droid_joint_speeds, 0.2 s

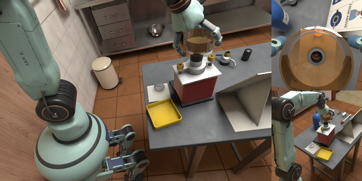R joints 12 -5 105 4 42 117, 487 -94 285, 45 -8 -89, -59 -77 -23, 105, tips 0 -58 147, 53 31 146, -53 31 146. Torso joints 143. Base. Camera 150 -438 583, 15 66 -73, 89 -41 -20

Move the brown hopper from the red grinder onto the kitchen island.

[0.00, 0.00, 0.00, 0.00, 0.00, 0.00, 0.31, 0.000, 0.000, 0.000, -0.015, -0.009, 0.000, 0.015, -0.009, 0.000, 0.000, 0.000, 0.000, 0.00]
